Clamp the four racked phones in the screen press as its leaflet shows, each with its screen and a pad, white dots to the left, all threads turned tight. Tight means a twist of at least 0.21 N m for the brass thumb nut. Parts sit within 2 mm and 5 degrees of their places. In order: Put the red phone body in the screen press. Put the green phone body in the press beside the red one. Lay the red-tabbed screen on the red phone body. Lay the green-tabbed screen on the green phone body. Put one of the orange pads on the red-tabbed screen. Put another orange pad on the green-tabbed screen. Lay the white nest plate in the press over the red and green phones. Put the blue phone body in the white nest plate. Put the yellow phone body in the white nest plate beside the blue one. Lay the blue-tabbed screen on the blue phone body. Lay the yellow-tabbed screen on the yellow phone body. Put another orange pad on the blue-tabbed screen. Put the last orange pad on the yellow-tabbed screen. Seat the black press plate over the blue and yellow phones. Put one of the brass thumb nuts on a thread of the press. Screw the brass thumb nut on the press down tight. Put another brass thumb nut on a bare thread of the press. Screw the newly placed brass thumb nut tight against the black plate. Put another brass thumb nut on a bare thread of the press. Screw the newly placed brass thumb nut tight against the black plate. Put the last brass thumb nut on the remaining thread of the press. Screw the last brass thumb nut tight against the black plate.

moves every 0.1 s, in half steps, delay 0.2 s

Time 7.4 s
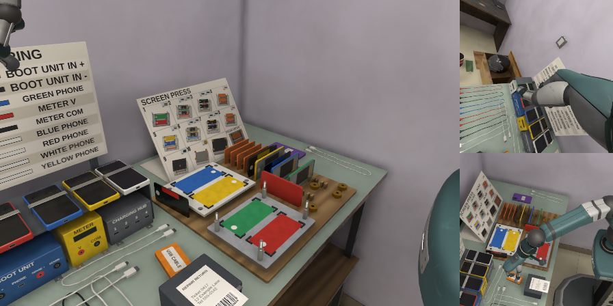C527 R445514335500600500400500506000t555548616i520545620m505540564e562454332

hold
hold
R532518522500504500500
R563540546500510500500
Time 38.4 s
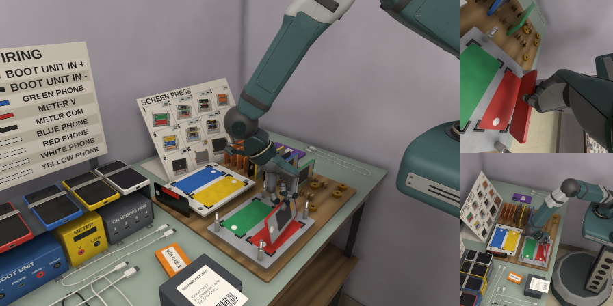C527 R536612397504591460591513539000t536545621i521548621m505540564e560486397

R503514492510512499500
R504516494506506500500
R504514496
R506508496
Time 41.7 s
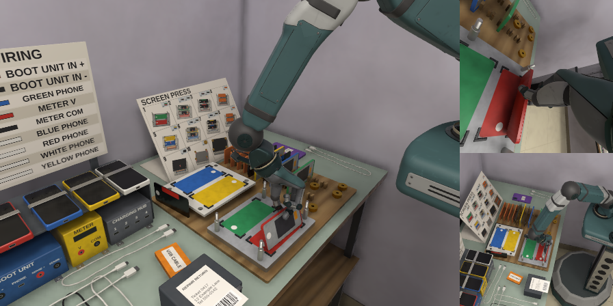C527 R538617395502595468594509532000t554552614i521546620m505540564e558488394

R493510515488488503500t499500500
R493510513488488503500
R495512512488488505500t501500499
R497512512488488505500t503500499
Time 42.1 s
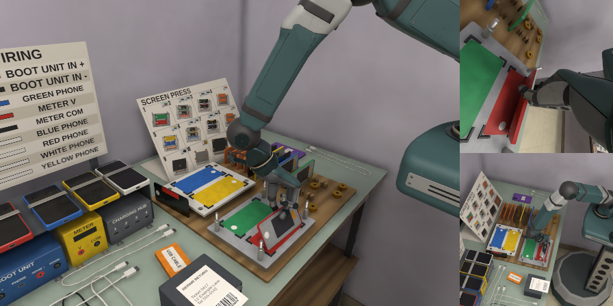C527 R537619397503592461592513538000t554552614i521546620m505540564e557490397

R497514512490488503500
R495514510490488503500t502501499
R497514510490488505500t502501499
R499514510490488505500t502501499
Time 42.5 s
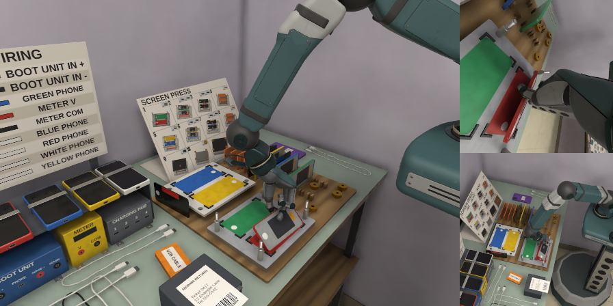C527 R536621400505588454588519544000t557552613i521546620m505540564e557492399

R499516508490488505500t502501499
R499516508490488503500t502501499
R499516508490488503500t502501499
R493510511
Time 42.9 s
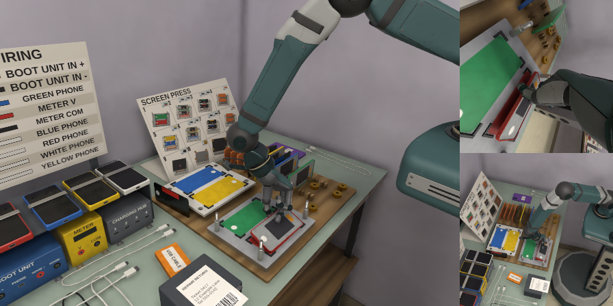C527 R536625401506585447583525550000t560553612i521546620m505540564e556495402

R487502513498500502500t496499502
R485488513t494499503
R487472511t494499503
R494450504
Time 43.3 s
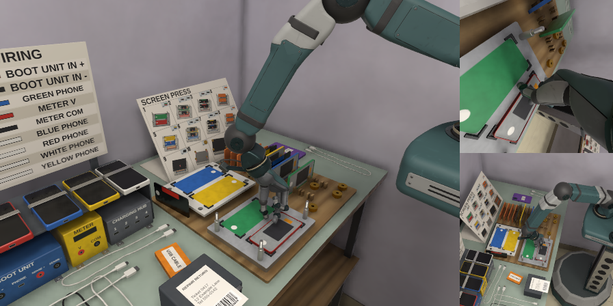C527 R534626404507583444581528552000t559553612i521546620m505540564e555497404

R502438500t498500500
R504456498
R502482500
hold
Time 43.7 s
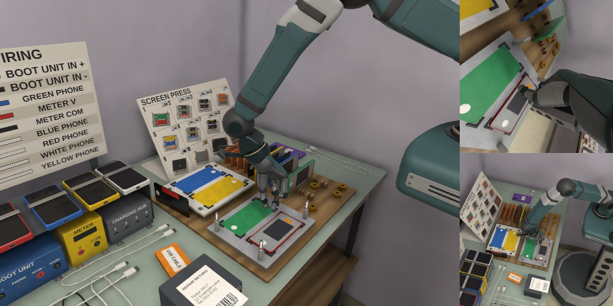C527 R533616404506583445581528552000t554553614i521546620m505540564e558491404

hold
R507486514495492510500t488490507i502517505m500496514
R516474529489484521500t464476511i503520506m500510550
R525478544484476533500t466477509m501526557
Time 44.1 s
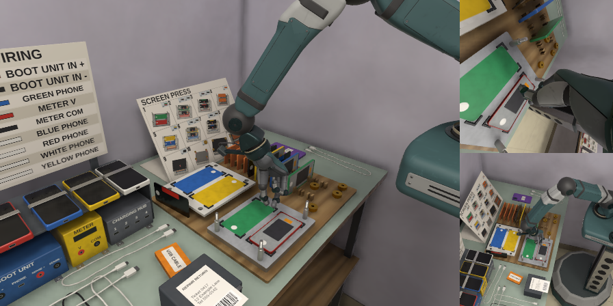C527 R533615404507583444580529552000t553552614i521546620m505540565e559490404

R532492554485468539500t479485504i501507501m501523537
R532498558489462543500t490494500m501517512
R530498558495460542500m500508505
R530498556501456542500
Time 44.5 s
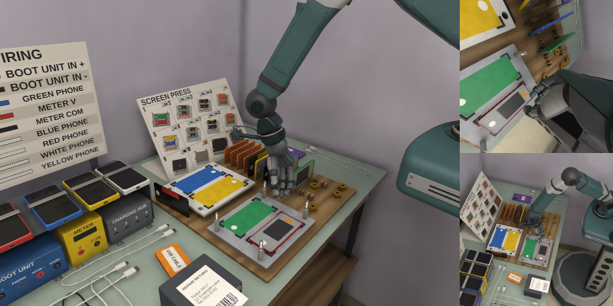C527 R538611414499577436559552562018t519529625i524565625m506558622e567481409

R530498554507456540500
R530498554513454537500m500501500
R530496554516452533500
R530496554522452531500
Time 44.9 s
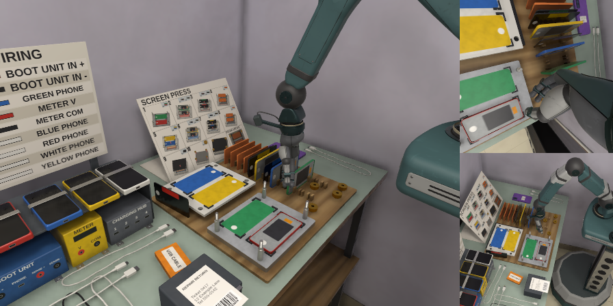C527 R544611427496577436520563575023t515528624i524566625m506565626e577474416

R530496554526452528500
R530496554532450524500
R532496556535450520500
R532498556539450515500
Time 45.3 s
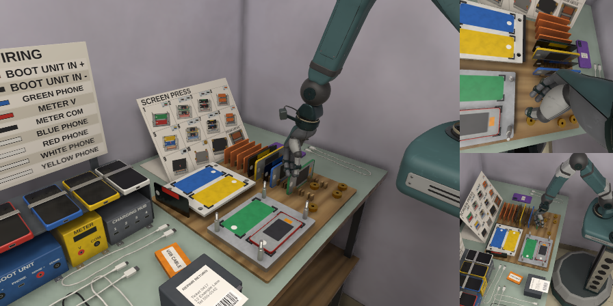C527 R550610438499586449480550584023t515528624i524566625m506566625e585470420

R532498554543450511500
R532498554545452507500
R532498552546456503500
R529498544542464501500
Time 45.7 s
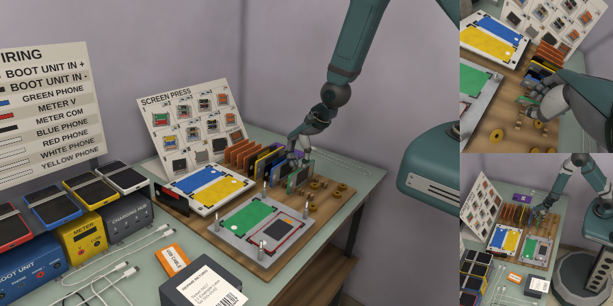C527 R557610450504597476445522581023t515528624i524566625m506566625e590468424

R522498533534472500500
R513500517520484499500
hold
hold
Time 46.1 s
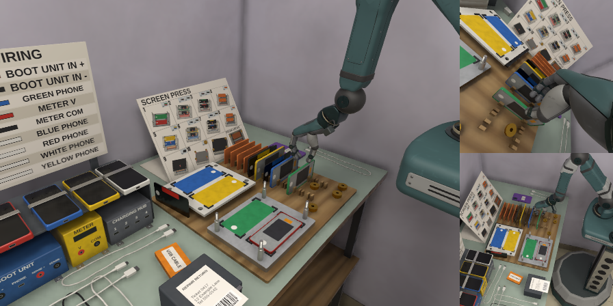C527 R562610460506600505427501568023t515528624i524566625m506566625e592470428

hold
R502524502500500500500
R502548504502500500500
R502552502
R500540500
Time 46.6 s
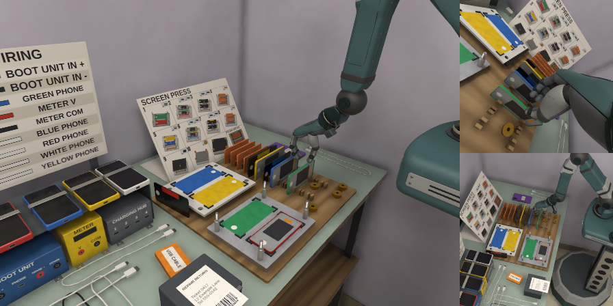C527 R562611460506600506426500568023t515528624i524566625m506566625e592472430

R502522498
R500508500
hold
hold
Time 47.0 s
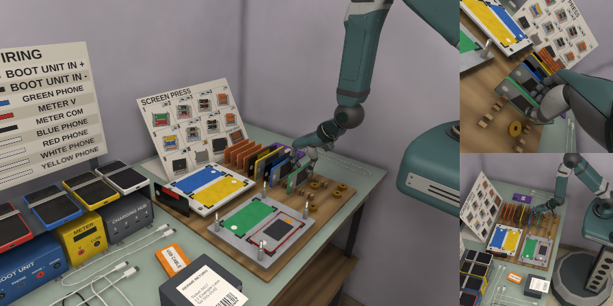C527 R562620460506600507426500567023t515528624i524566625m506566625e587479436

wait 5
Rt500504500i500495500m500495500
hold
Rt500504500i500495500m500495500
Rt500504500i500495500m500495500
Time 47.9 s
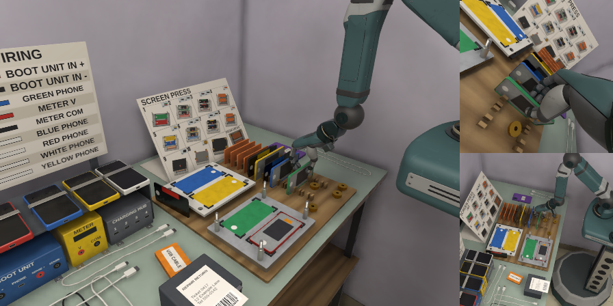C527 R562620460506600507426500567021t515528624i524565625m506565625e587479436

Ri500495500m500495500
Rt500504500i500495500m500495500
Rt500504500i500495500m500495500
Rt500504500i500495500m500495500
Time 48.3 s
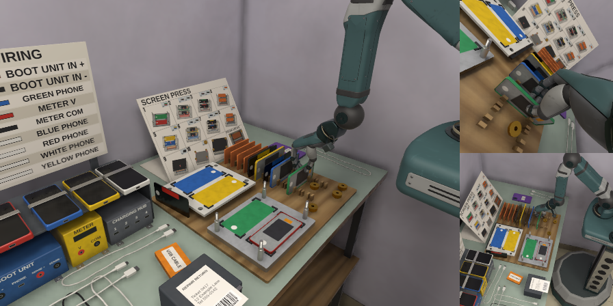C527 R562620460506600507426500567009t515533624i524558625m506558625e587479436

Rt500504500i500495500m500496500
Rt500503499i499498499m500499499
R500500500t501507497i498498498m500498497
Rt501511496i498496498m500496497
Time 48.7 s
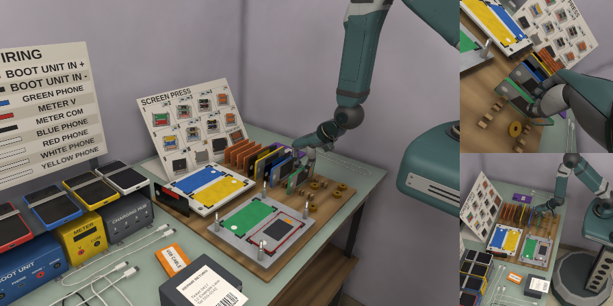C527 R562620460506600507426500567003t515536625i525553626m506553626e587479436

R498488500i499496498
R498470500i499495498
R483458489492498497500
R456460469479496491500m499495498
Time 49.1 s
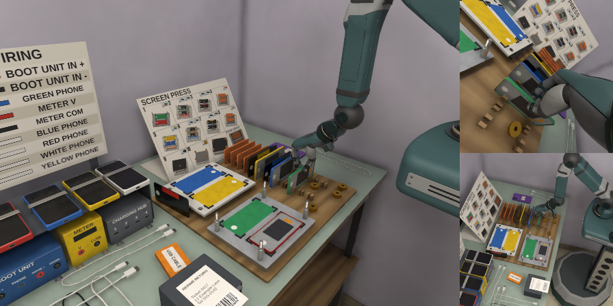C527 R562619460506600507426500567001t515538624i524554625m506554625e587479435

R429470453471494486500
R412480444467494480500
R408488438466494476500
R405490436468496474500
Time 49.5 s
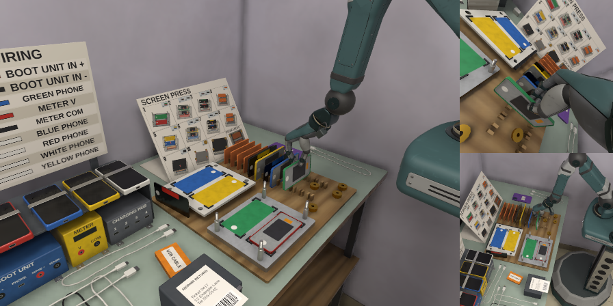C527 R554612455511599495425511565001t515538624i524554625m506553625e588471426

R405490434470498472500
R403490432474498468500
R403492432476500468500
R405492434480500465500
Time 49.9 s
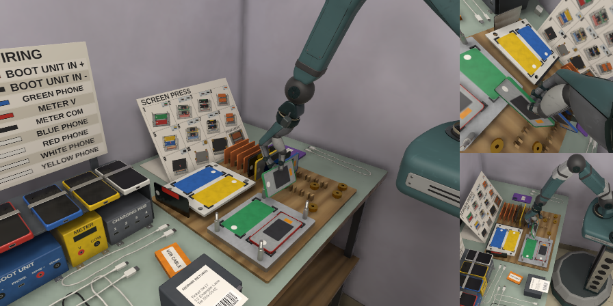C527 R537610442529592474428539557001t515538624i524554625m506553625e580473419

R412500438484502465500
R420514443488502469500
R441532458492502474500
R468548478495502486500
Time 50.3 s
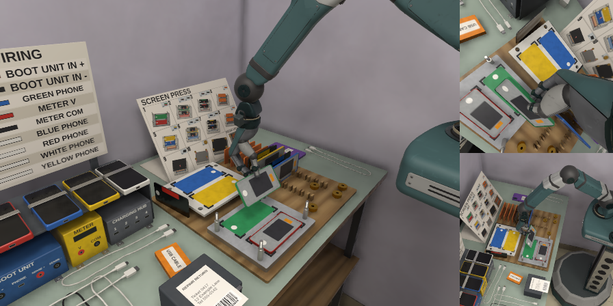C527 R518608428550577461440564549001t515538624i524554625m506553625e566484413

R489546493
R500524500500500500500
hold
hold
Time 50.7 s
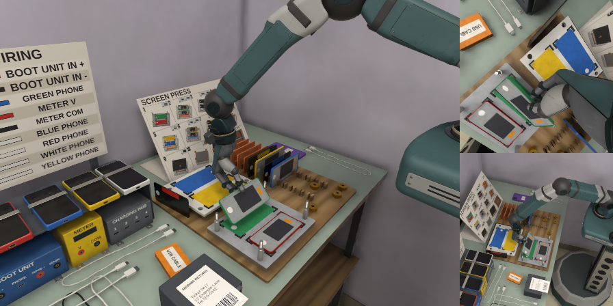C527 R510616421559569457449572547001t515538624i524554625m506553625e557497412

R500500502
hold
R506506498500500502500
R517514491503496508500
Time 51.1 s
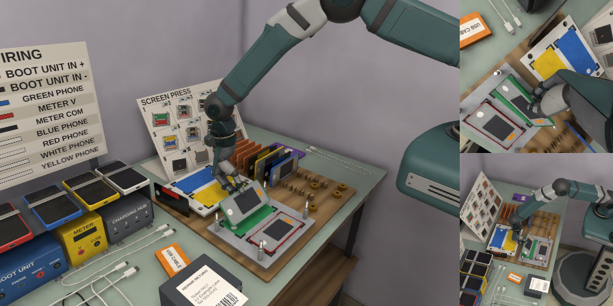C527 R510617421559569458449572547001t515538624i524554625m506553625e557498412

R523520486503494508500
R519518487
R511512491500500502500
R508506493
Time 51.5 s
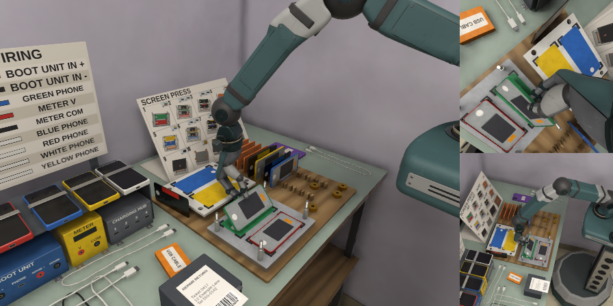C527 R513620419557572460445570546001t515538624i524554625m506553625e558496411

R508500493t500508498
hold
hold
hold
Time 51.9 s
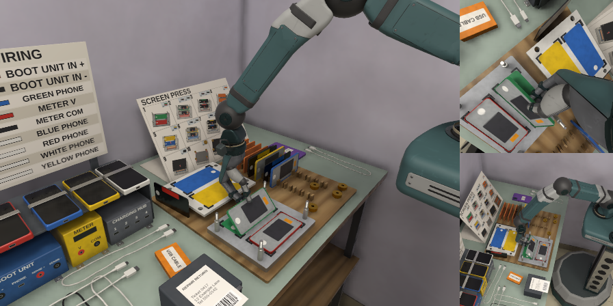C527 R515621418556572460445569547001t515537624i524553625m506553625e558495410

Rt500504498i500498499m500498499
Rt500500499i500499500m500499500
Rt500498500i500502500m500502500
Rt500496500i500504500m500504500
Rt500490500i500511500m500512500
Rt500489500i500514500m500514500
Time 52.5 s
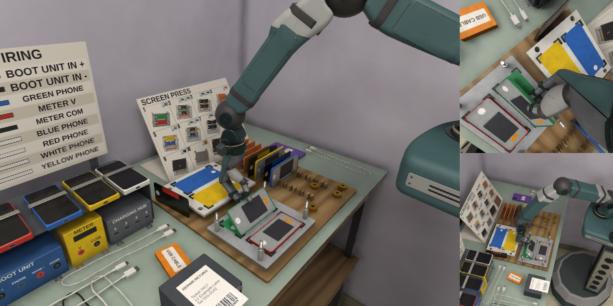C527 R515621418556572460445569547004t515536624i524555625m506554625e558495410

Rt500493501i500510500m500510500
hold
hold
hold
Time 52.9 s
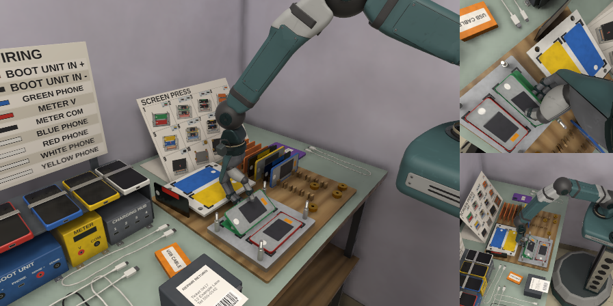C527 R515621418557572460445569547028t515525624i524569625m506568625e558495410

R500502502502502504500i500499500
R498506502505504510500
R498510504505506516500
R500512504507508518500
R500512504507510518500
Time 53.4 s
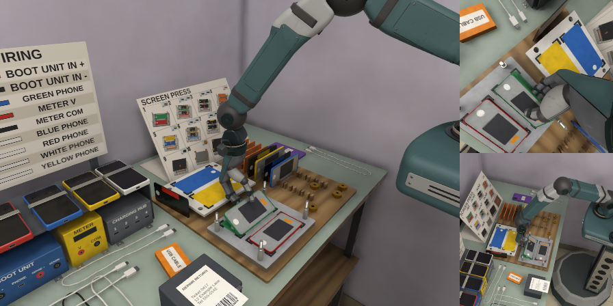C527 R515622418554574460443567548029t515525625i524569626m506569625e558494410

R500512504505508518500
R498514504505508518500
R498514504505508518500
R496512506505508516500
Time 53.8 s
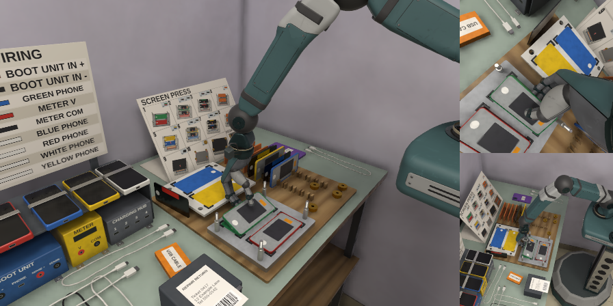C527 R514625419542582461439557554029t515525625i524569626m506569625e560492411

R493508509503506510500
R489496511
R489480511500502502500
R493460509
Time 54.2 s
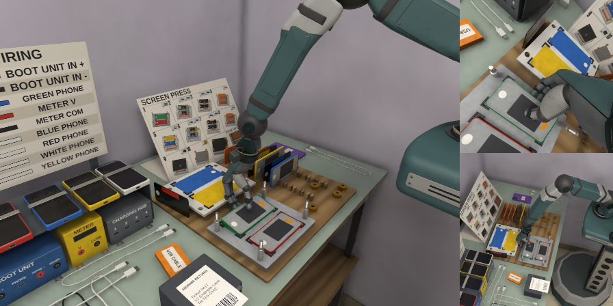C527 R513627420531587461436549559029t515525625i524569626m506569625e560492411

R500440502
R504446498
R502470498
hold
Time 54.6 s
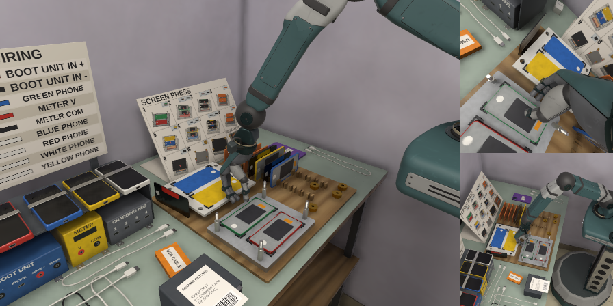C527 R511620422530587461436548560028t515525625i524568625m506569625e563487411

hold
hold
hold
hold
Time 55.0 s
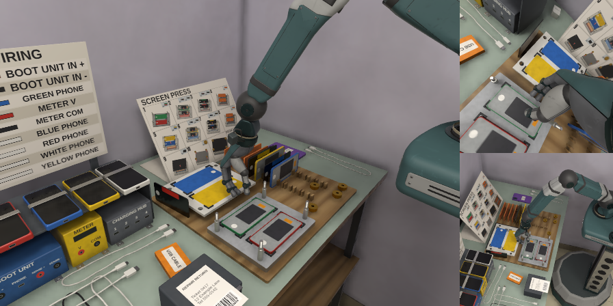C527 R511616422530587461436548560028t515525625i524568625m506569625e565484410

R502500502
hold
R502500500
hold
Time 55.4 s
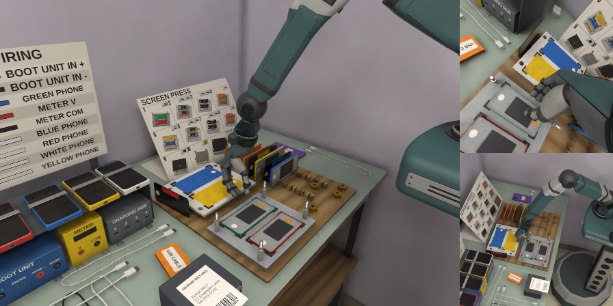C527 R512616422530587461436548560028t515525625i524568625m506569625e565484410

hold
B501500500
B508500500
B519500500
B524500501
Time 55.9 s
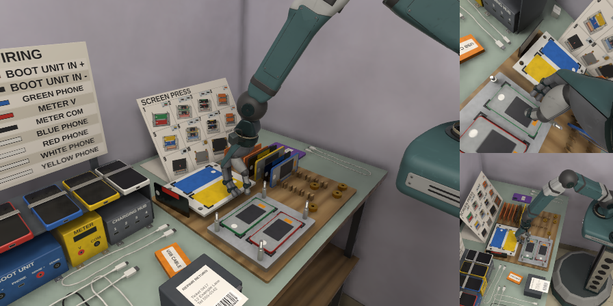C527 R512616422530587461436548560028t515525625i524568625m506569625e565484410

B518500501
hold
hold
hold
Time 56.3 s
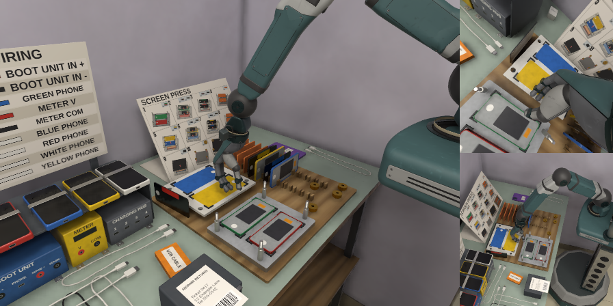C527 R506617428530587461436549560028t515525625i524568625m506569625e560484416

hold
hold
hold
hold
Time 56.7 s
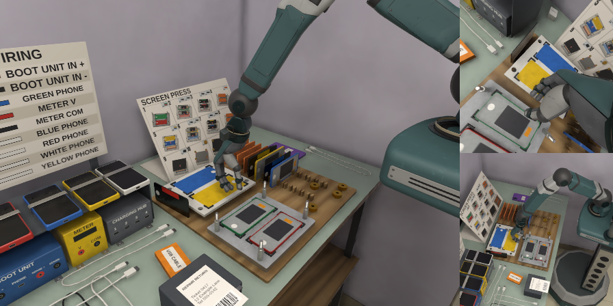C527 R506616428530587461436548560028t515525625i524568625m506569625e560484416

hold
Rt502503500i499500500m500499500
Rt513516498i498493500m498490499
Rt513517498i498488498m499486494
